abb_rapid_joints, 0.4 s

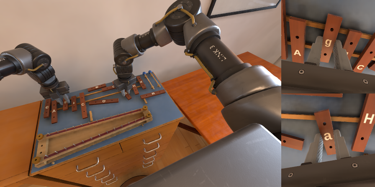R joints 103 11 -127 87 -54 9 -28, 589 -131 981, 10 2 -99, 25 -97 1, 23. L joints 95 11 -118 55 -70 19 -44, 653 198 984, -1 0 -100, -2 -100 0, 23. Torso joints 830. Base. Camera 122 -30 1523, 60 -25 -76, -39 -92 0
T_ROB_R: MoveAbsJ [102.8,10.7,-126.9,86.8,-53.6,8.9,-27.9], vmax, fine, tool0;
T_ROB_R: g_MoveTo 22.7;
T_ROB_L: MoveAbsJ [94.7,10.7,-117.7,55.4,-70.1,19.2,-44.5], vmax, fine, tool0;
T_ROB_L: g_MoveTo 22.7;
Set_torso [830.3];
Set_base [0.0,0.0,0.0];

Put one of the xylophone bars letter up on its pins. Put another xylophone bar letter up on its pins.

T_ROB_R: MoveAbsJ [109.6,16.6,-125.2,95.0,-57.6,13.1,-27.3], vmax, fine, tool0;
T_ROB_R: g_MoveTo 0.0;
T_ROB_L: MoveAbsJ [101.2,11.7,-115.7,67.1,-72.5,19.5,-35.2], vmax, fine, tool0;
T_ROB_L: g_MoveTo 0.1;
